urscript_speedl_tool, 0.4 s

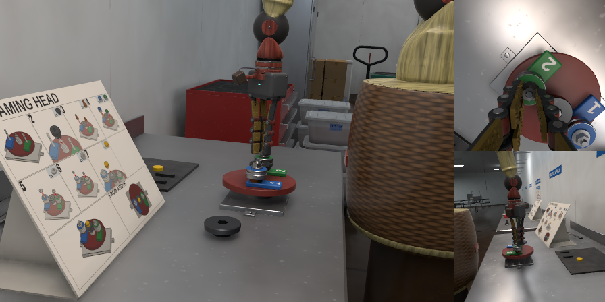R 100 256 1142, 0 100 0, 55 0 -83, 16. Camera 373, 1 23 97, 100 -5 0

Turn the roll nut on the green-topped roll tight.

speedl(in_tool([0.000, -0.004, 0.000, 0.00, 0.00, 1.07]), a=5)
rq_move(205)
